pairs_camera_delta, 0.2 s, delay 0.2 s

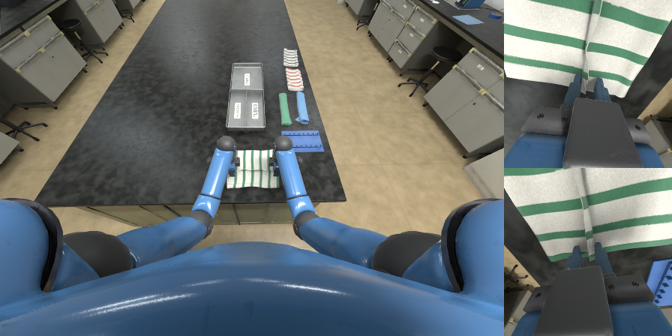R 125 18 877, 0 50 87, 0 -87 50, 27. L -102 19 876, 0 50 86, 1 86 -50, 27. Base. Head 0 60. Camera 1569, 0 -50 -87

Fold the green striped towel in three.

R: position x=-1 y=-6 z=+4 rotation rx=+0.3 ry=+0.0 rz=+0.0 grip=+9 | L: position x=+1 y=-6 z=+4 rotation rx=+0.4 ry=+0.0 rz=+0.0 grip=+9 | base forward=+0 left=+0 turn_left=+0.0
